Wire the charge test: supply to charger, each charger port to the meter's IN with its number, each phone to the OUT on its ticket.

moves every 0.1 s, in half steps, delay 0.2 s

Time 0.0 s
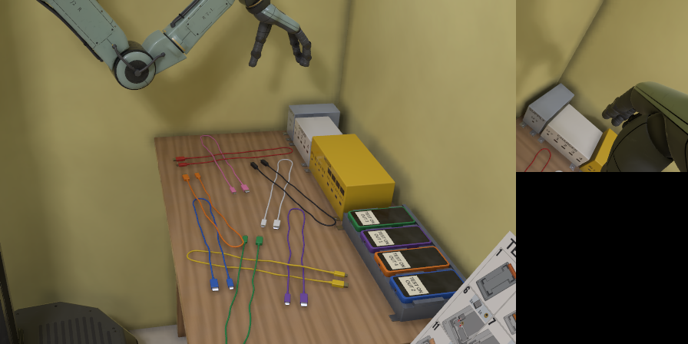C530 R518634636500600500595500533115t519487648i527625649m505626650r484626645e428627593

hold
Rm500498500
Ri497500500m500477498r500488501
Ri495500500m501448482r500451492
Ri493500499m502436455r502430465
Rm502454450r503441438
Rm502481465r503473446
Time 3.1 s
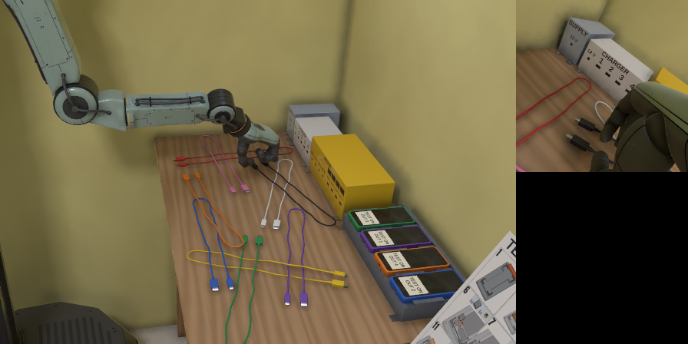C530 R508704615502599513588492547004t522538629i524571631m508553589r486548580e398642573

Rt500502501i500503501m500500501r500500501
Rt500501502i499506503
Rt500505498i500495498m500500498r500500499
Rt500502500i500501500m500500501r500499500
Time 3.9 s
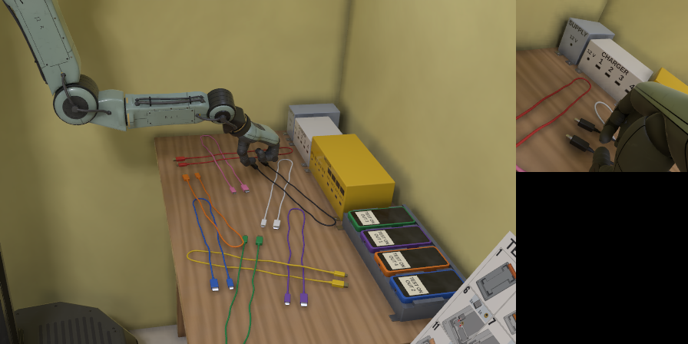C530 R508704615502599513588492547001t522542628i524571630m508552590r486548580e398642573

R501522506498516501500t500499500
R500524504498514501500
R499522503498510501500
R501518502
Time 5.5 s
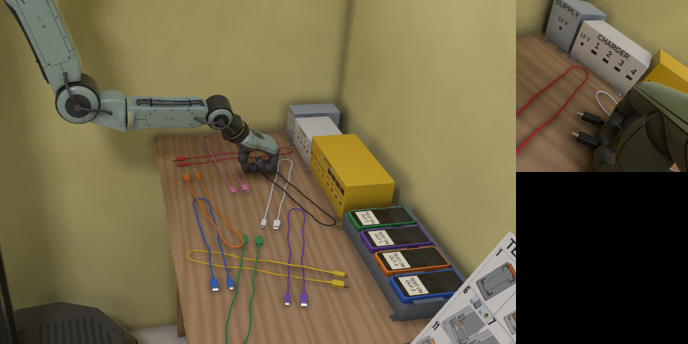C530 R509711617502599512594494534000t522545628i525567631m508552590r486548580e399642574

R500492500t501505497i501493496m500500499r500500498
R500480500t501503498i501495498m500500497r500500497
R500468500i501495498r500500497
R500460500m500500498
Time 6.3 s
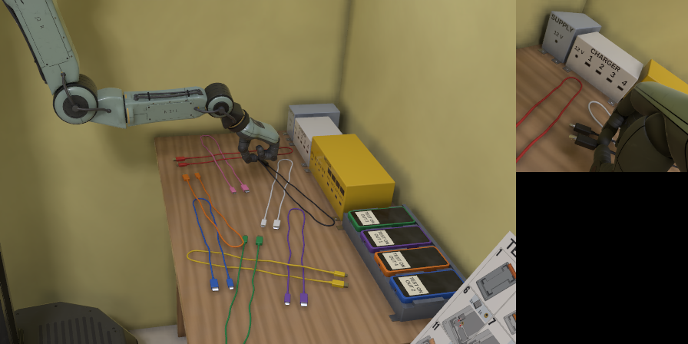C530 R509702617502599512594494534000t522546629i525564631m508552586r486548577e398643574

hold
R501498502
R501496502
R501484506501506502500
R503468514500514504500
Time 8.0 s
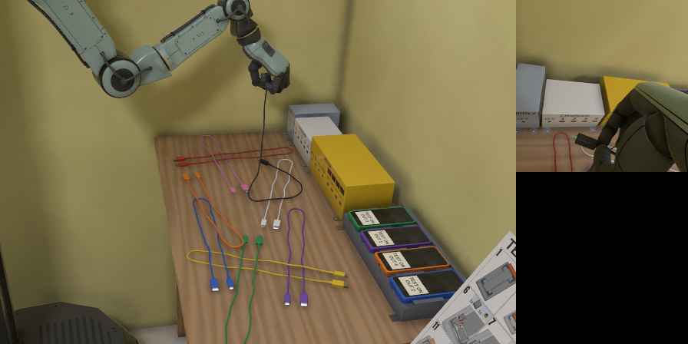C530 R513653639490596525591519464000t522546629i525564631m508552586r487548576e422630595

R504464516503514505500
R503476510502510504500
R501490506
hold
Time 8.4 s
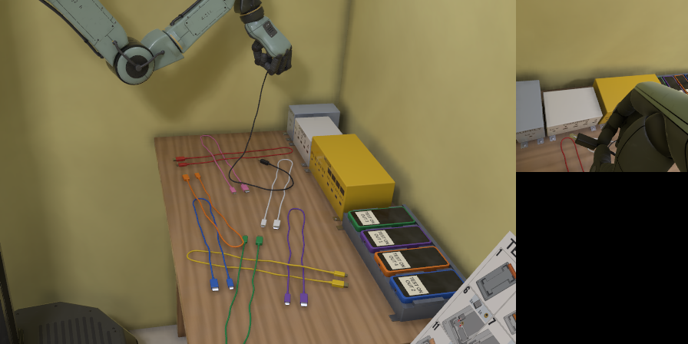C530 R514644644490595530584524452000t522546629i525564631m508552586r487548576e427625600

R500498500
hold
hold
hold
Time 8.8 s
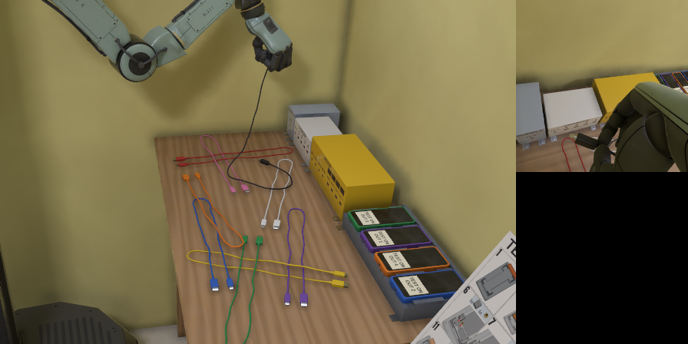C530 R514643645490595531584524451000t522546629i525564631m508552586r487548576e427625600

R500504500
R500510500e500510500
R500520500e500520500
R500528500e500532500
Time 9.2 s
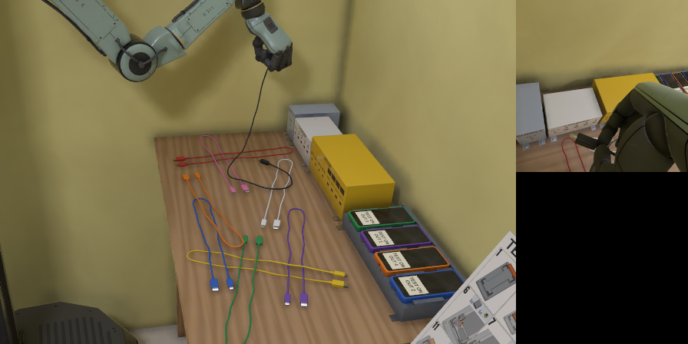C530 R514643645490595531584524451000t522546629i525564631m508552586r487548576e427626600

R500538500e500540500
R500548500e499544498
R500552500e496544497
R500546500e497542499
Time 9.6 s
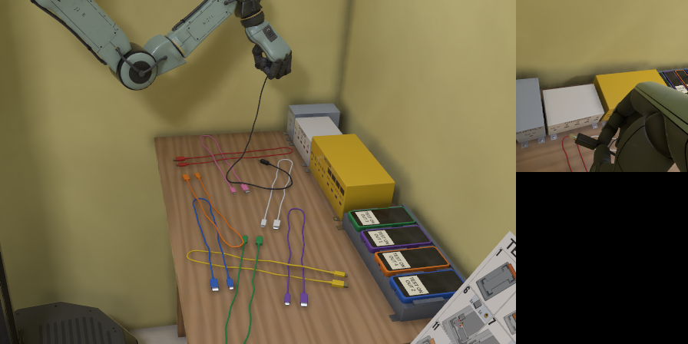C530 R514651645490595531584524451000t522546629i525564631m508552586r487548576e427634600

R500538500e500540500
R500538500e500540500
R500540500e499540498
R499538498e500540500
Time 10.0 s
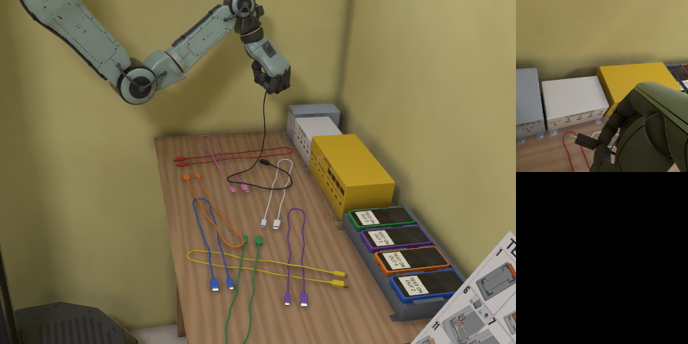C530 R514660645490595531584524451000t522546629i525564631m508552586r487548576e427641600

R499540498e500540500
R500538500e500540500
R500538500e500540500
R500540500e500540500
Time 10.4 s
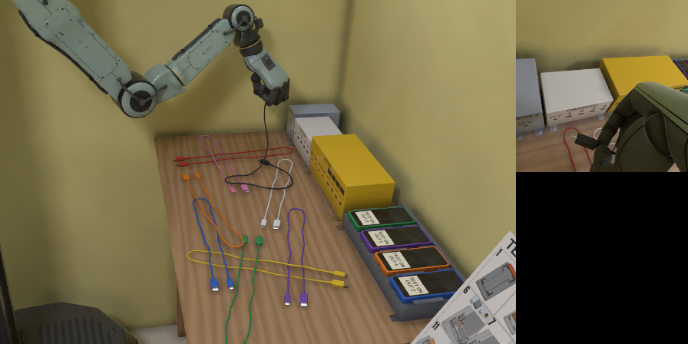C530 R514670644490595531584524451000t522546629i525564631m508552586r487548576e426652600

R500540500e500540500
R500538500e500540500
R500538500e500540500
R500540500e500540500
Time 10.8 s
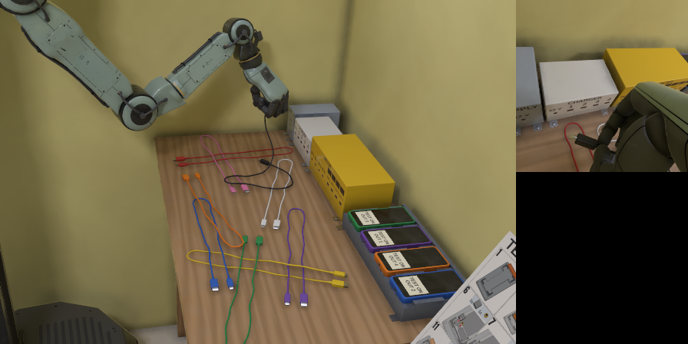C530 R514679644490595531584524451000t522546629i525564631m508552586r487548576e426661600

R500540500e500540500
R500540500e500540500
R500536500e500540500
R500528500e504538503
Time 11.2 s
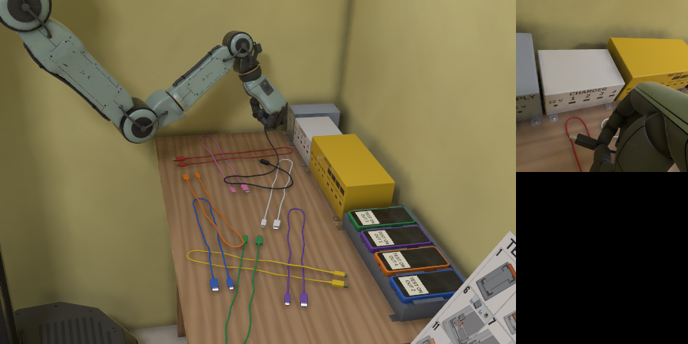C530 R514688645490595531584524451000t522546629i525564631m508552586r487548576e426670600

R500518500e504526503
hold
hold
hold
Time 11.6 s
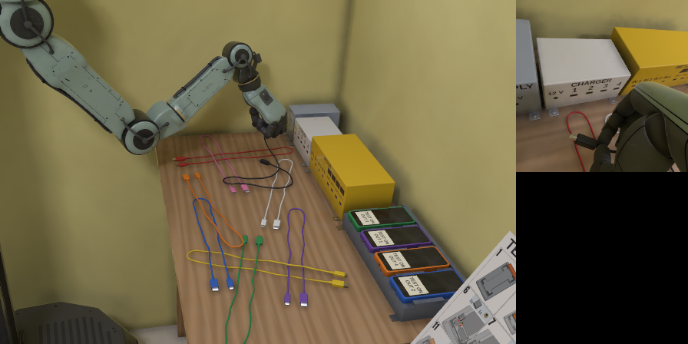C530 R514694645490595531584524451000t522546629i525564631m508552586r487548576e427676600

hold
hold
R492498506504510500500
R483496516507520501500
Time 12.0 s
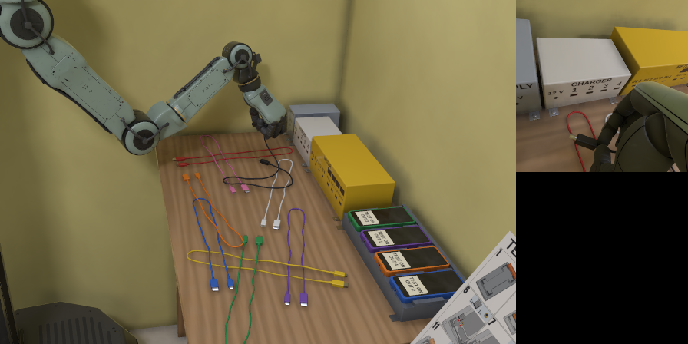C530 R514693645490595531584524451000t522546629i525564631m508552586r487548576e427675600

R476494524510530502500
R474494532513540500500
R479494538516546501500
R488494542521552505500
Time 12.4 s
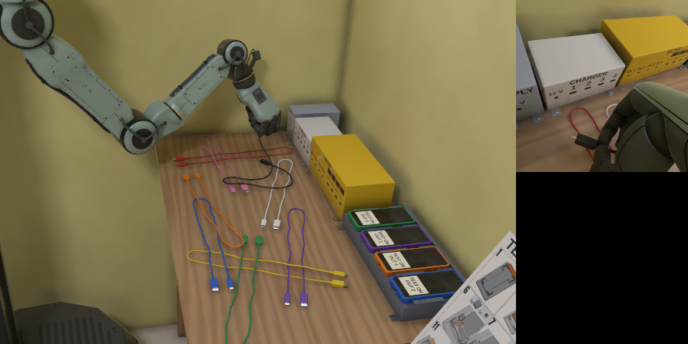C530 R510692649496592538574528438000t522546629i525564631m508552586r487548576e425676602

R509496543524552508500
R524498542523552510500
R517502545522552511500
R503508548516550509500
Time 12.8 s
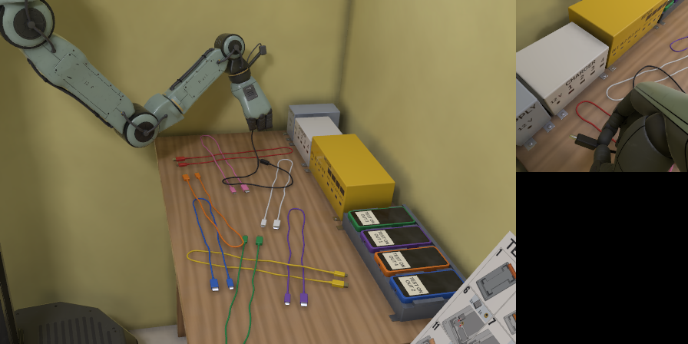C530 R510691659511585551544542421000t522546629i525564631m508552586r487548576e425674607

R503532544510536506500
R512554539505518502500
R524556528503506501500
R532544517
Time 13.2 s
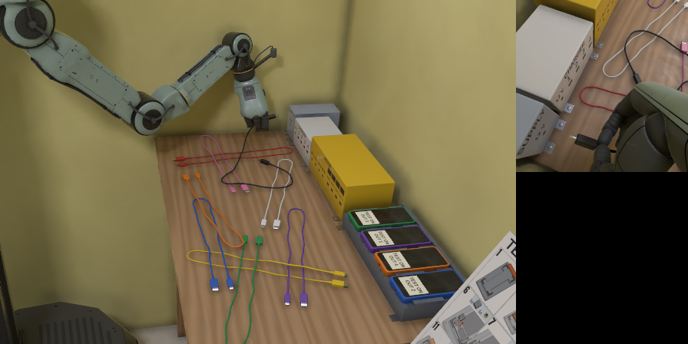C530 R513696669523581555515552416000t522546629i525564631m508552586r487548576e429668613

R530528509
R522516504
R514506501
hold
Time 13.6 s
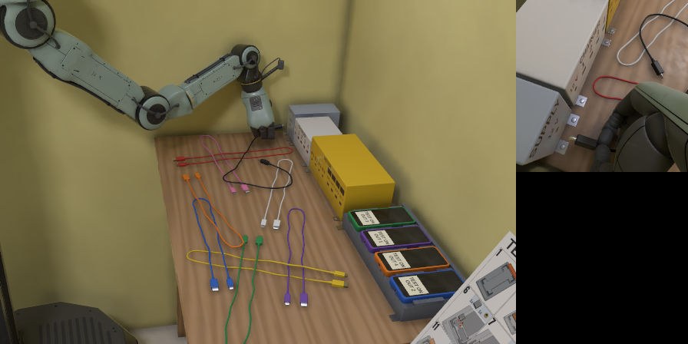C530 R519704673523580555514553416000t522546629i525564631m508552586r487548576e432664615

hold
hold
R502492499497500508500
R504486498495500516500
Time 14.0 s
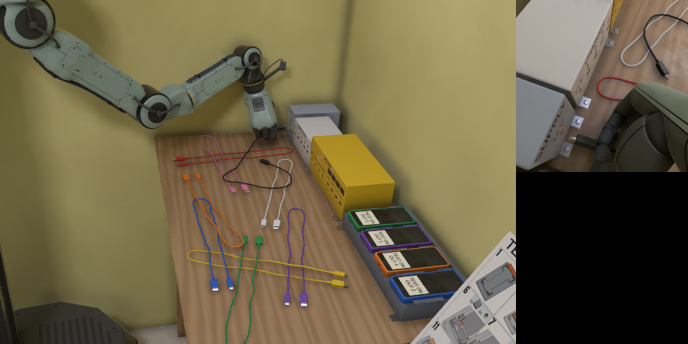C530 R520705673524580555514553416000t522546629i525564631m508552586r487548576e433663615

R506484499495500516500
R506488499496500514500
R506492499498500510500
R506496499
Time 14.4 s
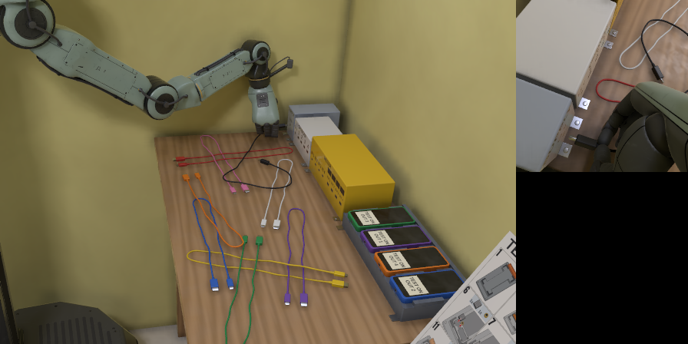C530 R521702673514584552508552415000t522546629i525564631m508552586r487548576e439656618

R507498501
R506500503
R506502503
R508500503
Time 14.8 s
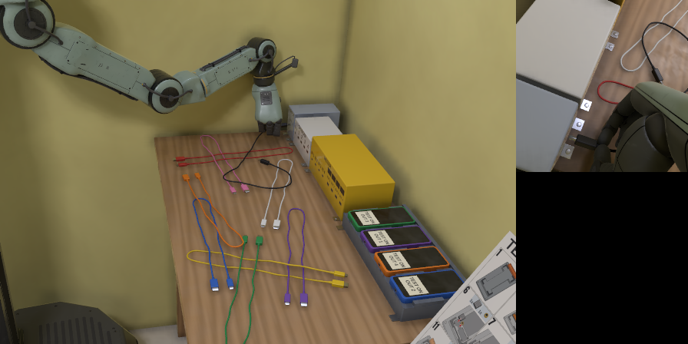C530 R522702673513584552507552415000t522546629i525564631m508552586r487548576e441653619

hold
Rt501505498i501495497m500500499
Rr500501499
Rt501506497i501494497m500500498
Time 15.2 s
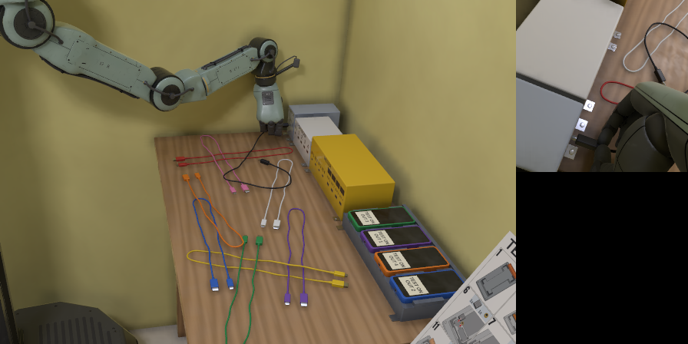C530 R523702673513584552507552415000t522546629i525564631m508552586r487548576e441652619

Rr500501499
R504498503501500502500t501507497i501493496r500500499
R505498506503498505500t501508496i501492496m500500499
R512496505r500500499
R518496504t501507497i501493496m500500499r500500499
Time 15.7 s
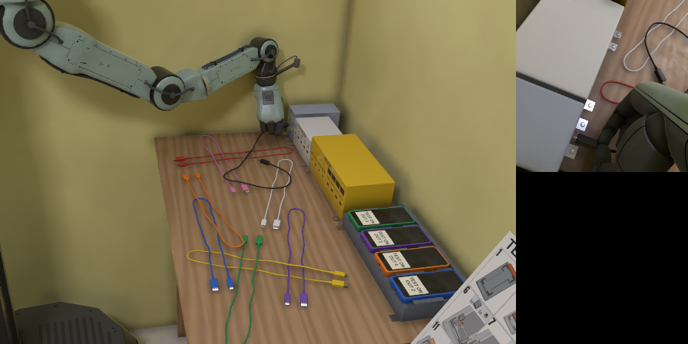C530 R523702674512584553507552415000t522546629i525564631m508552584r486549575e442652619

R521496505t501504498i501496498
R521498505m500500501r500500501
hold
hold
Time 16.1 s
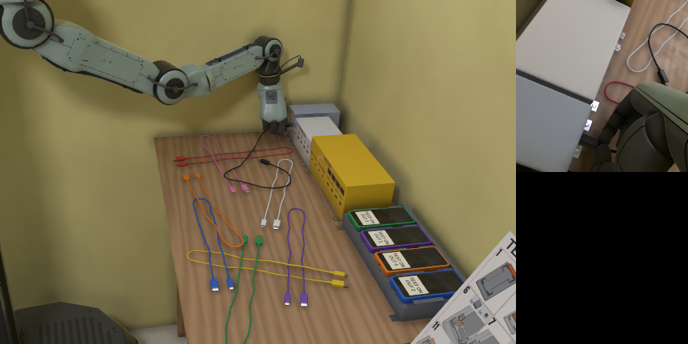C530 R525701674510584553506553415000t522547628i525565631m508552583r487549574e444647620

R510500502i501493497m500500501
R502502499t501504498
R500502500i501492496
Rt501506497m500500499
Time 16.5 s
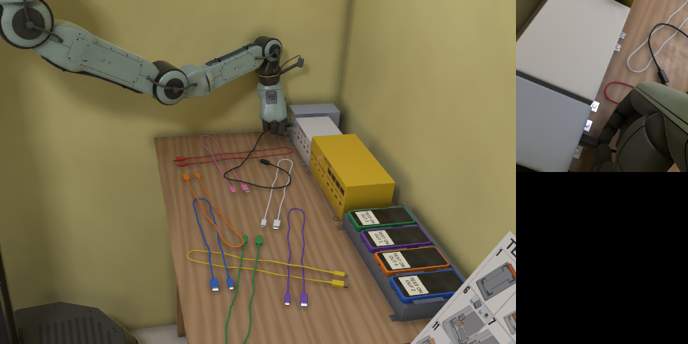C530 R525701674511584553506553415000t522547628i525565631m508552584r486549575e444649619

Ri501492496r500500499
Rt502507496i502491495
Rm500500499
Rt501504498i501496497m500500501r500500501
Rt500498499i499503498m500500503r500499504
Rt500494500i499508499m500500506r500499505
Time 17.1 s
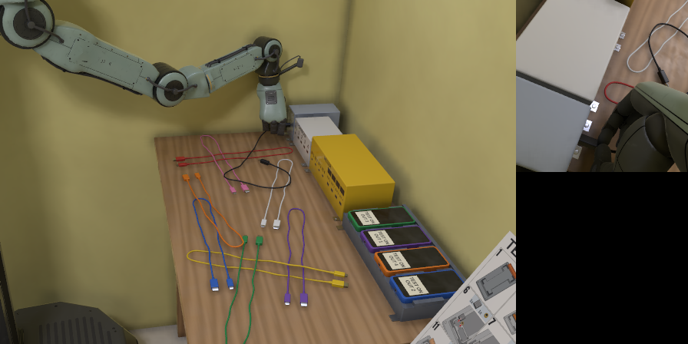C530 R525701674510584553506553415000t522546628i525564631m508552583r486549574e444649619

Rt500493501i499508500m500499504r500499504
Rt501493501i499507501m499500503
Rt501497501i500502501
Rm500501501
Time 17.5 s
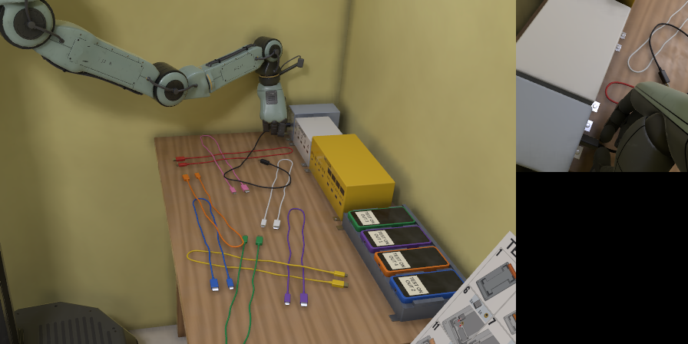C530 R525701674511584553506553415003t522540629i524573630m508552589r487548579e444649619

Rt500501500
hold
R497498499
R495486491501502497500
R492474481501502493500
R485466467498496492500
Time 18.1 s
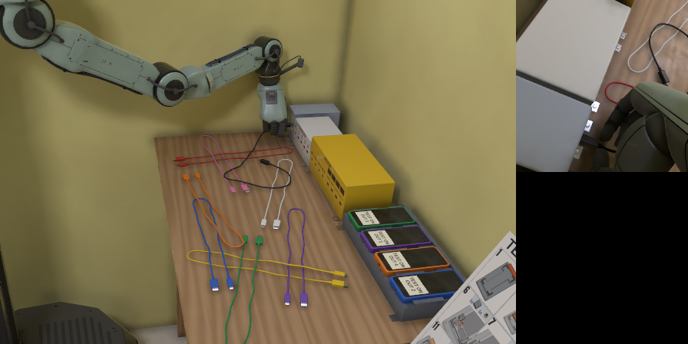C530 R525701674511584553506553415004t523540629i524573631m508553590r487548579e443650619

R479466457495484491500
R485476454494466492500
R491490457489448497500
R497498461487440498500
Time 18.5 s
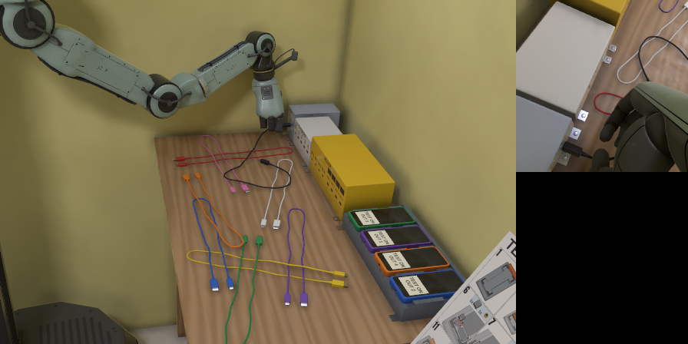C530 R522694668513584553514551415004t523540629i524573631m508553590r487548579e439657615

R501500463486440496500t500501500i500498500
R501500463488442495500t500501499i500498499
R499498464490440494500t500505498i500494497m500500497r500501498
R501500463489440492500t500499500i500499500m499500500r500500501
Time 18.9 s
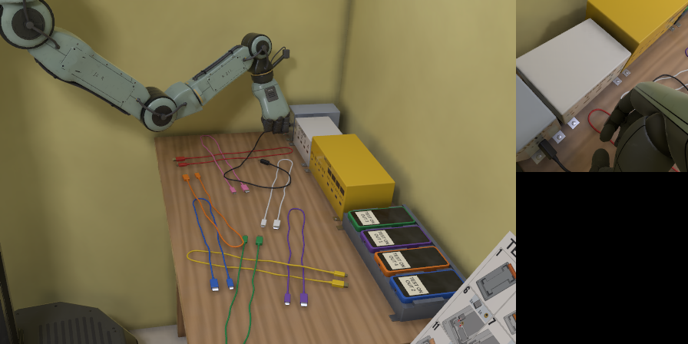C530 R520693658494588547550543425004t523540629i524573631m508553590r487548579e437663609

R501500463488442490500t500502499i500497499m500500499r500500499
R501500463490442489500t500499501i500502501m500500502r500500501
R499500464493440490500m500500501
R499500464494440489500
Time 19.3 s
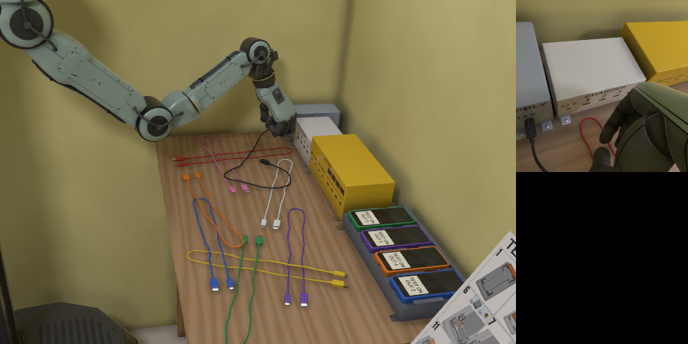C530 R519693649481593533581534452000t523542628i524569630m508552589r487548579e436668603

R500500466495440487500
R499502464498442488500
R499504464498442488500
R501504463500440487500
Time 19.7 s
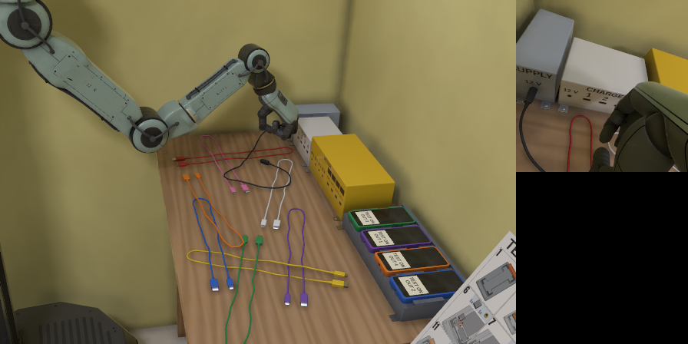C530 R519694641478596518597524493001t523542628i525571630m508552590r487549579e433672596

R499504464502440487500
R499508464502442487500
R500508466502444487500
R500512470503448489500
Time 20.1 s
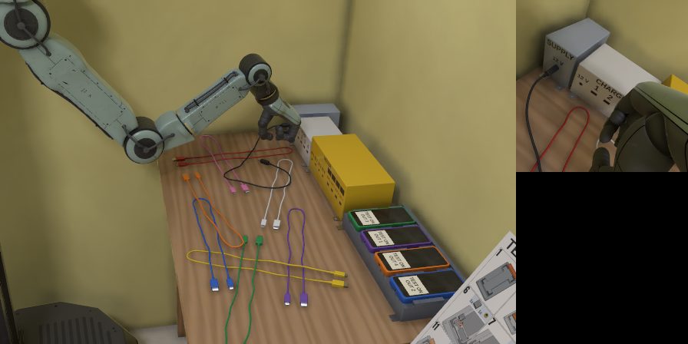C530 R519695631482598507590513542001t523542628i525571630m508552590r486549579e432676586

R499516473505456493500
R499520476506464495500
R500524482504470495500
R501526488503482496500
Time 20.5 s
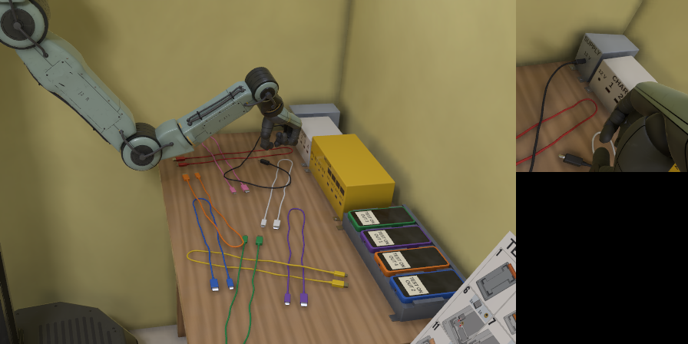C530 R520697626488599504571506570001t523542628i525571630m508552590r486549579e433677581

R501524493501492497500
R499516498500496500500
hold
hold
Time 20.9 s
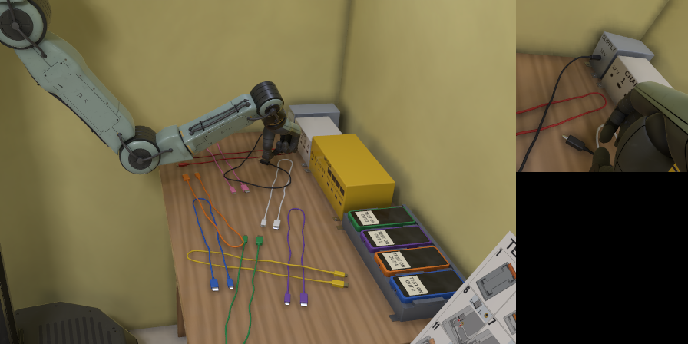C530 R520703623490599505560502580001t523542628i525571630m508552590r486549579e432677579

hold
R498510505
R497522511
R495530512
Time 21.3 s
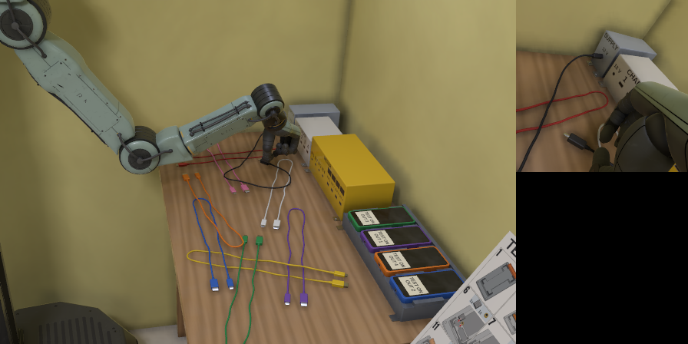C530 R520704623490599505559502581001t523542628i525571630m508552590r486549579e432677579

R497528508
R497524504
R499516503
R500508500
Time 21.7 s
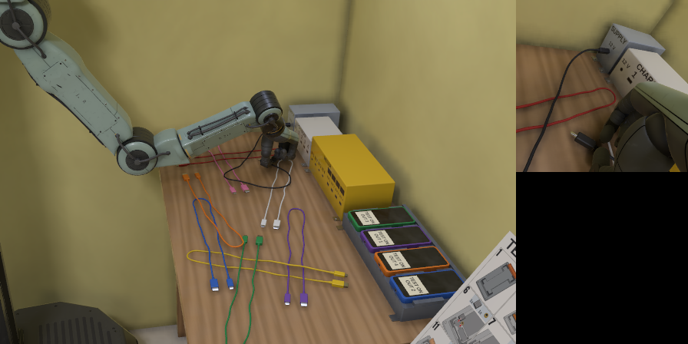C530 R519710625490599505559502581001t523542628i525571630m508552590r486549579e430679579

R500502500
hold
Rt500502500i500499500
Rt500505500i500496500
hold
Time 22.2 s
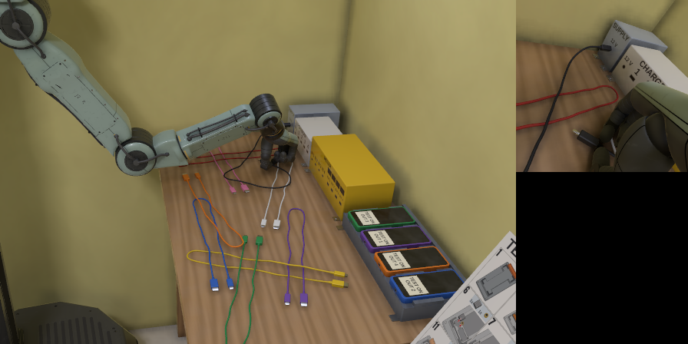C530 R519711625490599505559502581001t523542628i525571630m508552590r486549579e430679579

Rt500504500i500496500
Rt500503500i501496500
Rt500499500i500499500
Rt500507496i501493496m500500498r500500498
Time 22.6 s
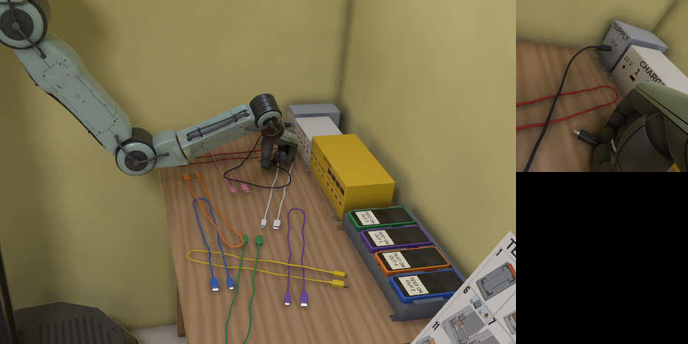C530 R519711625490599505559502581000t523547629i525567631m508552589r486549579e430679579

Rt502515492i503486492m500500496r500500496
R500500500t503519489i504482489
R500490500m500500496r500500497
R500478500t502514492i503486492m500500496r500500497
